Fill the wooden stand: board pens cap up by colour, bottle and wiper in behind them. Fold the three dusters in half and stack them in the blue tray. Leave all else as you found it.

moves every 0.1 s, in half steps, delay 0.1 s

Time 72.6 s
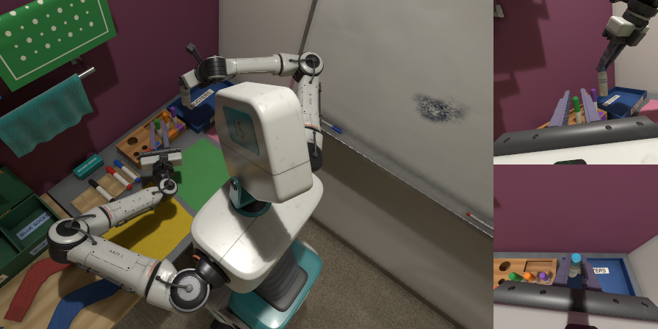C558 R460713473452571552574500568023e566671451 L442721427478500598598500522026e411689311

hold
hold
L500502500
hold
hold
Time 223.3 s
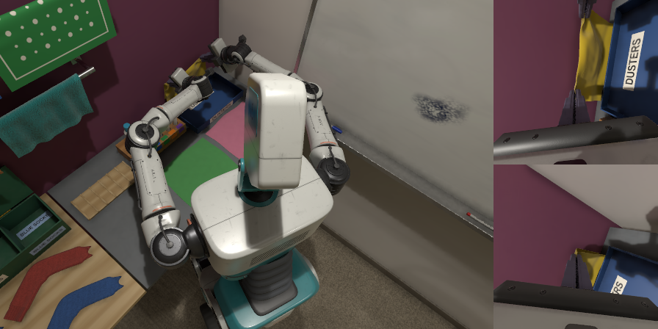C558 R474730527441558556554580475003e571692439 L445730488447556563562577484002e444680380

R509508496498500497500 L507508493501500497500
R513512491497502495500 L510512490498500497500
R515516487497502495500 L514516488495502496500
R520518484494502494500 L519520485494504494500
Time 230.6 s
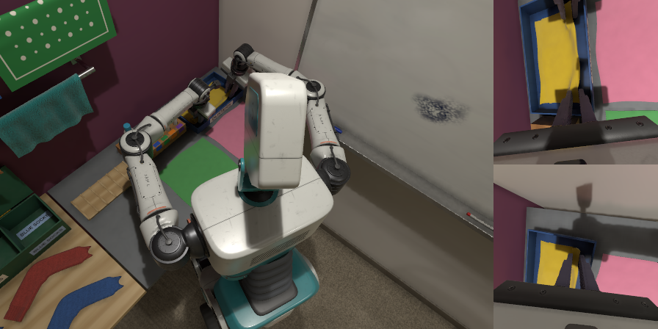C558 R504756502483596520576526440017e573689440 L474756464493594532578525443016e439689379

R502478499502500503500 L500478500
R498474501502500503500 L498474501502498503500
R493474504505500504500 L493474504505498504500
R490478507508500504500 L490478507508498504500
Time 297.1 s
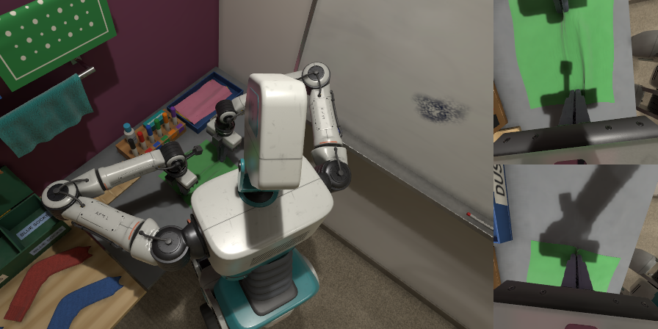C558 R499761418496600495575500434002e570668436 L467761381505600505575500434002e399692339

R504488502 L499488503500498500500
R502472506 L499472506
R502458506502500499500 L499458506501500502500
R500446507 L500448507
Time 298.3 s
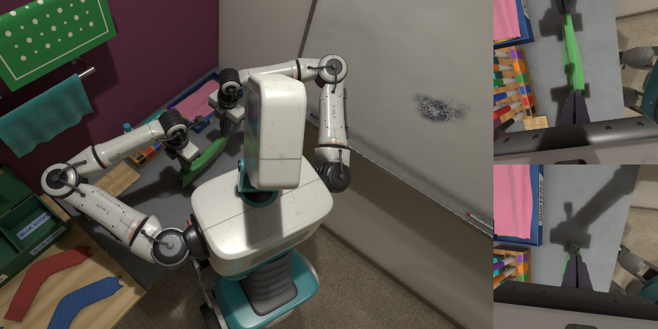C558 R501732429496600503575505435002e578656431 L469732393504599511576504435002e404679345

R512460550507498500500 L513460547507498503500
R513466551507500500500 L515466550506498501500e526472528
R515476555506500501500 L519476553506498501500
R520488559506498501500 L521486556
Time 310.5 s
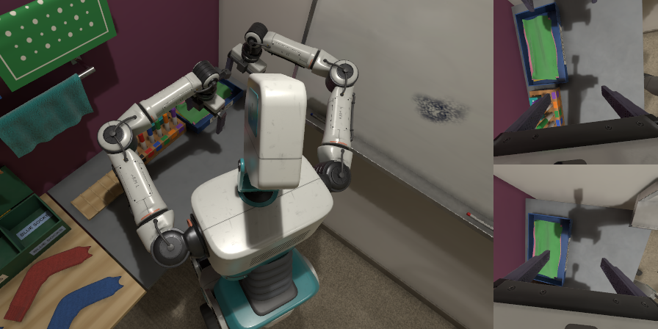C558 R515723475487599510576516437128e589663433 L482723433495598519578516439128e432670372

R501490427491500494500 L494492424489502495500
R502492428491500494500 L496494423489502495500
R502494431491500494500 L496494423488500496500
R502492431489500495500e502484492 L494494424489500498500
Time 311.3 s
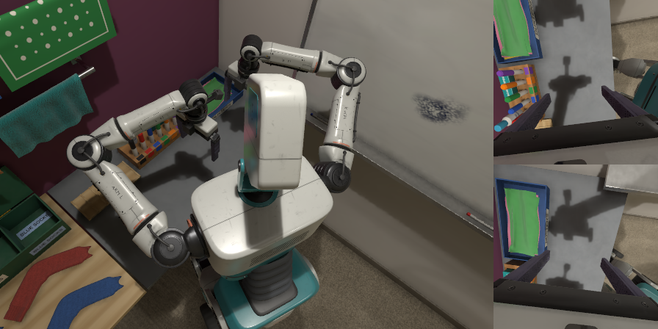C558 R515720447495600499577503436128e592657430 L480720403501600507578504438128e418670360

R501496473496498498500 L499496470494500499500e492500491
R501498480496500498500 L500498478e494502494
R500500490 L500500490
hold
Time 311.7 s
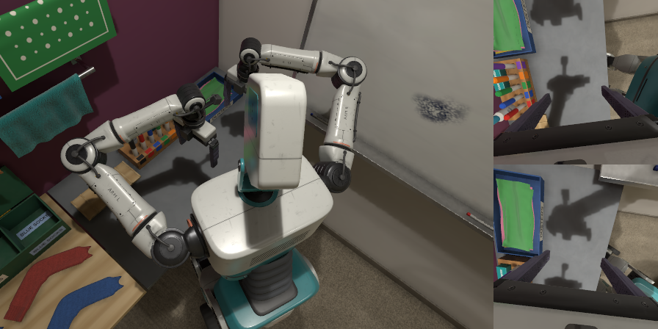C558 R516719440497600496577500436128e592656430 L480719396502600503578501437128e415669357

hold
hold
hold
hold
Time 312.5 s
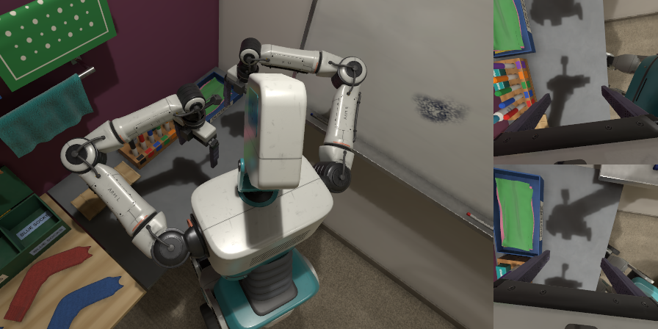C558 R516719440497600496577500437128e592656430 L480719396502600503578500437128e415669357

done
